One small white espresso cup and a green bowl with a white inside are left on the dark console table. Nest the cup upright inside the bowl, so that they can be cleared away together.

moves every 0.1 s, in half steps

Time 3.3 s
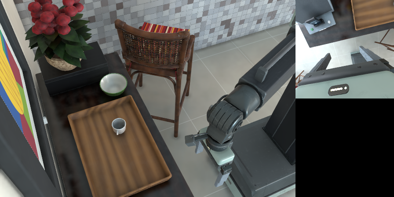C550 R548715359500600499462501592110e566648378

R500500500500500500480
R488500512498498501500
R469500528495498503500
R448498548493496503500
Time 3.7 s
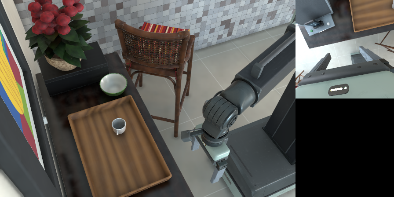C550 R545715362500600498461502592110e564648381

R435498563491496504500
R429498568490494507500
R427498569491494509500
R427498569491494509500
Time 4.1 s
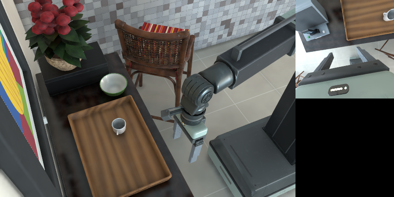C550 R530714376496599490457507590090e553648397

R425498570492494511500
R425496570492496511500
R427494569494496510500
R427494569494494512500
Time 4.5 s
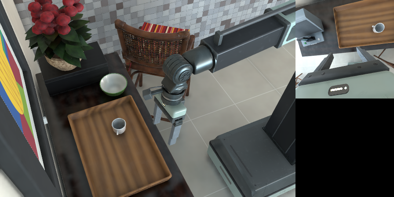C550 R512714392489598483453509588090e543648414

R427494569494494512500
R427492569495494513500
R425492570495494513500
R425492570495494513500
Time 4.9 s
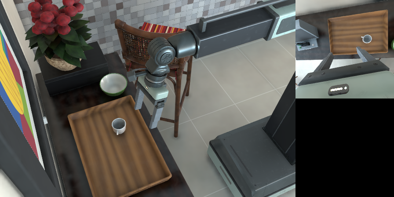C550 R498712405482596479448509585090e534648430

R425490570498496514500
R425490570498496514500
R427490569498494514500
R429490568498494514500
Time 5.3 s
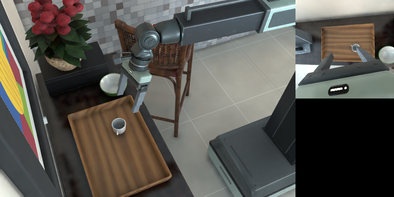C550 R480710422472593476443505582090e524648444

R437490562500496513500
R448492548499496512500
R463494534500496509500
R479496521
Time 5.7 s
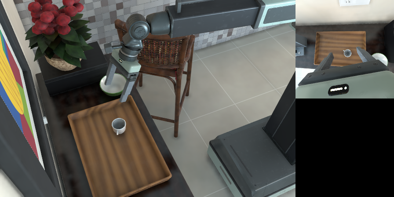C550 R470709432466591474441501581090e517648455

R493498508502500504500
hold
hold
hold
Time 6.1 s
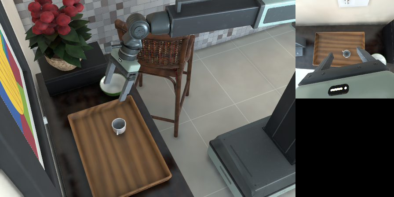C550 R469709432465590475441500581090e517648455

R500502500
R500512500e500512500
R500524500e500524500
R500536500e500536500
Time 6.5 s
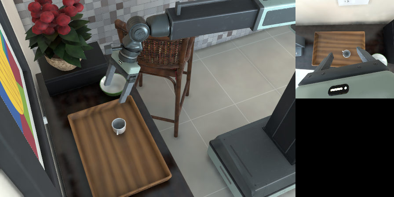C550 R469711432465590475441500581090e517651455

R500546500e496542497
R500556500e493546495
R500558500e491546495
R502558499498500501500e494544496
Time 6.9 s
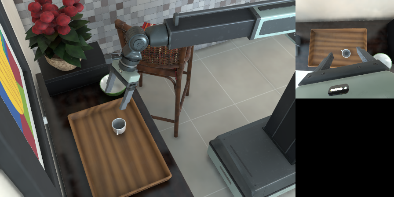C550 R469721432467591476441500581090e516660455

R502554499e497544499
R500552500e500544500
R500554500e499544498
R500552500e499544498
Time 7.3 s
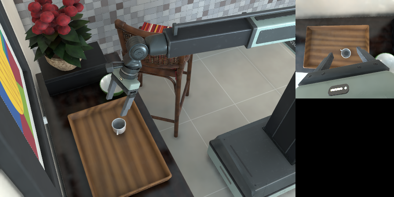C550 R469731432467591476441500581090e516670454

R500554500e499544498
R500554500e497544499
R500554500e499544498
R500554500e500544500
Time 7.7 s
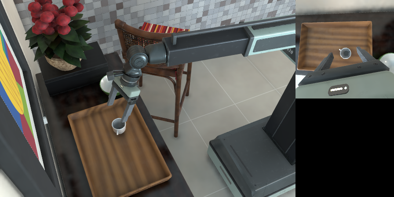C550 R469741432467591476441500581090e516680454

R500552500e500544500
R500550500e503544501
R501544502e506544504
R501532502e506536504
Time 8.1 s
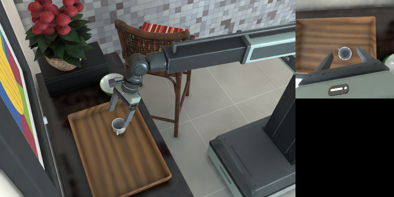C550 R469751432466591475441500581090e517690455

R500516500e503518501
hold
hold
hold
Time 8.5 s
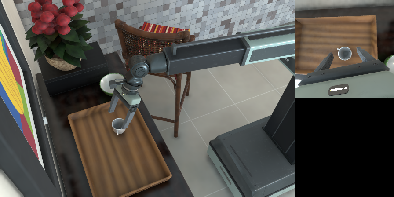C550 R469753432466590475441500581090e517692455

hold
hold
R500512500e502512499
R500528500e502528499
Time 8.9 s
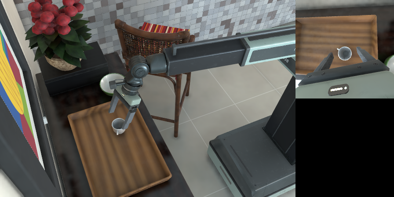C550 R469755432466591475441500581090e517693455

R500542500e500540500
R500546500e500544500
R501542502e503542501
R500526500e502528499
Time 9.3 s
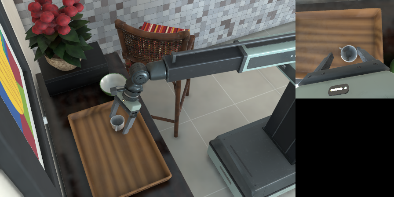C550 R469763432465590475441500581090e517702455

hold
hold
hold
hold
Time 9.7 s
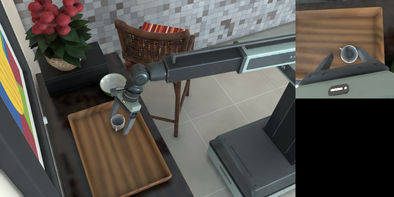C550 R469764432466590475441500581090e517703455

R493500512500500500460
R486500522500500500460
R487500520500500500460
hold
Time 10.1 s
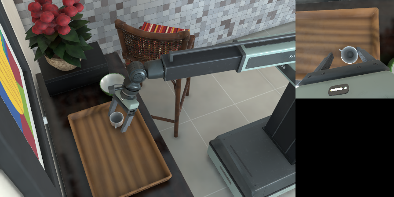C550 R467764435466591475441500581079e515703458

hold
R501500497500500500460
R500500500500500500490
R500500500500500500490
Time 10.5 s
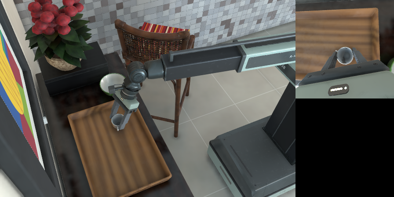C550 R467764435465590475441500581058e515703458

R500500500500500500490
hold
hold
hold
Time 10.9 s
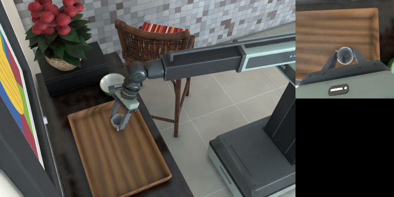C550 R467764435465590475441500581058e515703458

hold
hold
R500496500
R500484500e500484500
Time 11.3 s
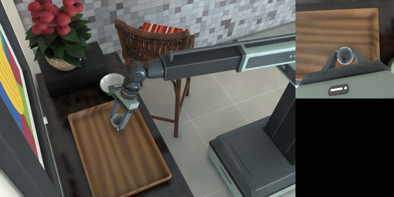C550 R467764435466591475441500581058e515703458

R500466500e500468500
R500450500e504458503
R500442500e507454505
R500442500e507454505
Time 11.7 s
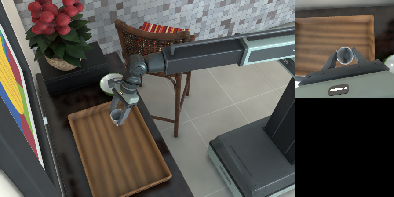C550 R467754435465590474441500581058e515695458

R502444499e504456503
R502452499e497456499
R500468500e494466496
hold
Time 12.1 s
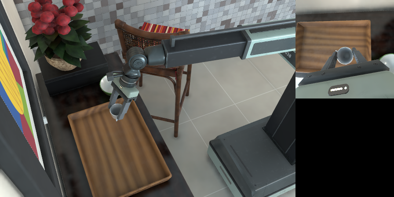C550 R467746435466590475441500581058e515686458

hold
hold
hold
hold
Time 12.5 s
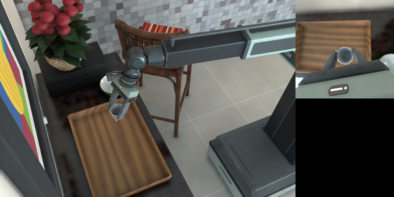C550 R467746435466591475441500581058e515685458

R496498529498510501500
R490498558498520501500
R487498584498528501500
R485498594498532501500
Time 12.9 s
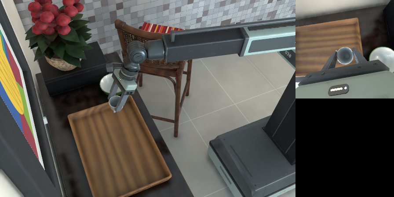C550 R465746448462590479454501589058e515685465

R485496598496534502500
R484496604496534502500
R483496602497534504500
R484496599499532503500
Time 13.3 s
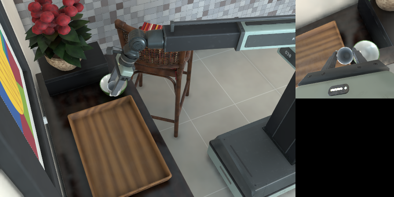C550 R462745467457589486475503597058e516685479

R486496596499532503500
R488496586497528504500
R490496567497522504500
R492496548499516503500
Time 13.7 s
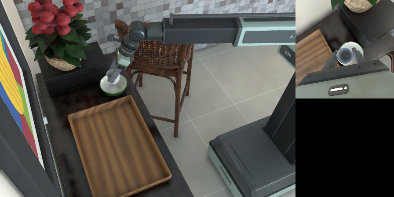C550 R459744486453588494496505600058e516685491

R494498529501510502500
R499498516500506500500
hold
hold
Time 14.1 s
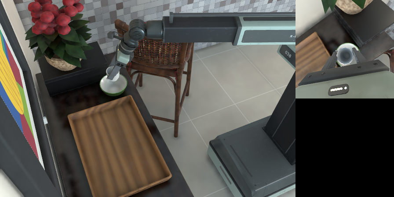C550 R458744490452588496500505600058e516685493

hold
R498504501
R498516501e498516501
R500532500e500532500
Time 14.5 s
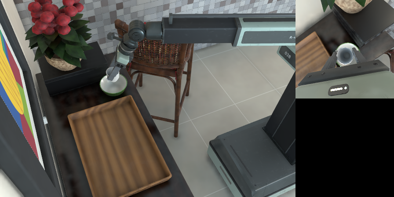C550 R458747490452588496500505600058e515687493

R502546499e497542499
R500556500e493546499
R500556500e493546499
R500554500e496544500
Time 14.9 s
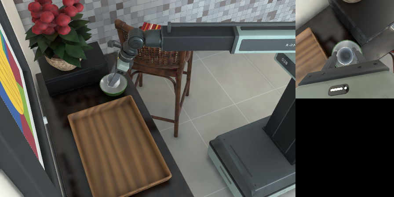C550 R458757490454589496500505600058e515696493

R502552499e500544500
R500544500e504544500
R500530500e510536502
hold
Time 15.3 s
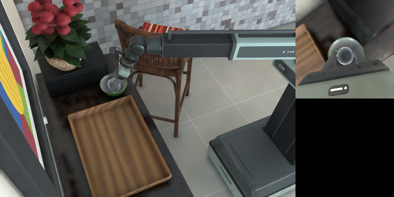C550 R458764490452588495500505600058e515706493

hold
hold
hold
R500500500500500500510
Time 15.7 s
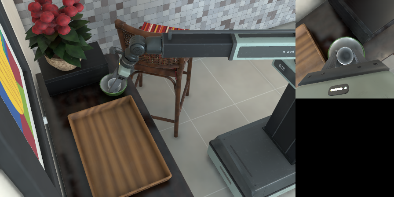C550 R458764490452588495500505600058e516706493

hold
hold
hold
hold
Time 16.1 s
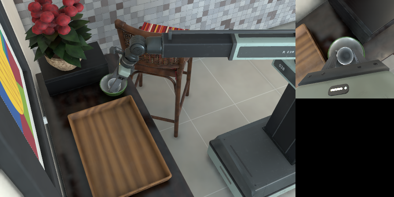C550 R458764490452588495500505600058e516706493

hold
hold
hold
hold
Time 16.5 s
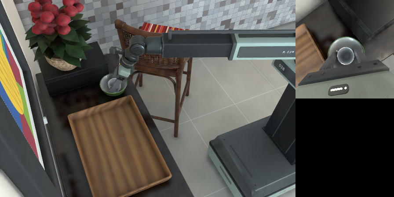C550 R458765490452588495500505600068e516706493

hold
R500496500
R500486500e500488500
R500470500e500472500
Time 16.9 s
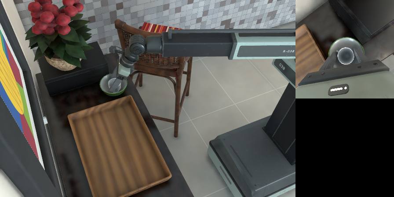C550 R458763490452588495500505600068e516705493

R500456500e503460501
R500444500e507454501
R500440500e512454501
R500442500e507456501
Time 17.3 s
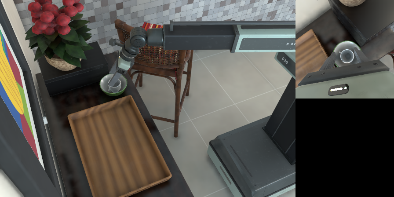C550 R458752490451587495500505600068e517695493

R500448500e502456499
R500448500e500456500
R500448500e502456499
R500454500e496456500
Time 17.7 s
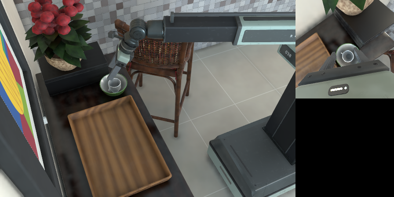C550 R458742490451587495500505600068e517685493

R500468500e493466499
hold
hold
R500502500
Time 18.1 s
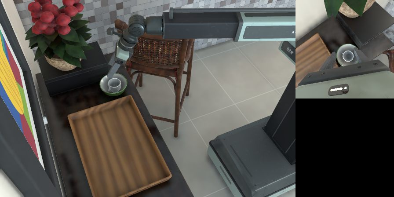C550 R458739490452588495500505600068e516681493

hold
hold
hold
hold
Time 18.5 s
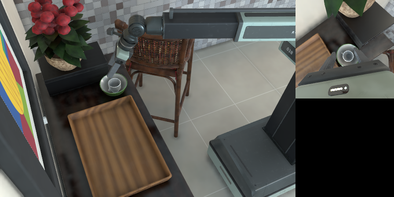C550 R458740490452588495500505600068e515681493

hold
hold
hold
hold
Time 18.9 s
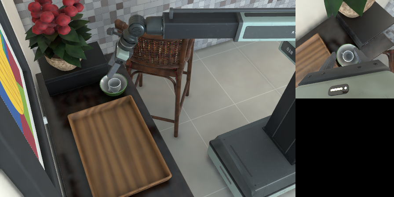C550 R458740490452588495500505600068e516681493

hold
hold
hold
hold
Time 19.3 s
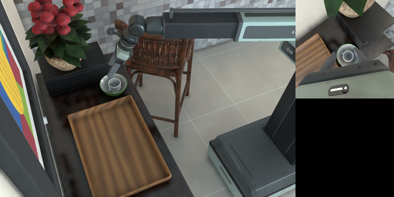C550 R458740490452588495500505600068e516681493

hold
hold
hold
hold
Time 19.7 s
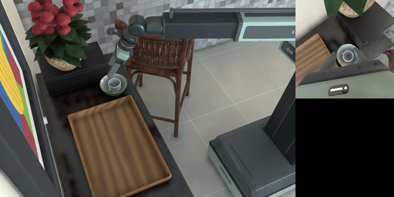C550 R458740490452588495500505600068e516681493

done
